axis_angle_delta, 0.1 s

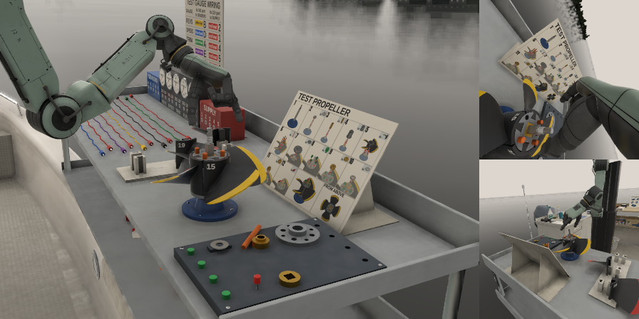R 599 -3 1128, -11 -50 -86, 96 -29 5, 69, tips 20 -4 149, 20 116 151, 8 52 90, -13 48 80. Base. Camera 69 -1185 1466, 43 84 -33, 89 -45 1

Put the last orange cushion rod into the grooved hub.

position: -0.2 -2.8 -0.7; rotation: 0.58 -0.29 -0.76 3.5; gripper: 5.6; thumb: -0.1 1.0 0.0; index: 0.0 -0.9 -0.1; middle: 0.0 0.0 -0.1; ring: 0.0 0.0 -0.1
base: 0.0 0.0 0.0
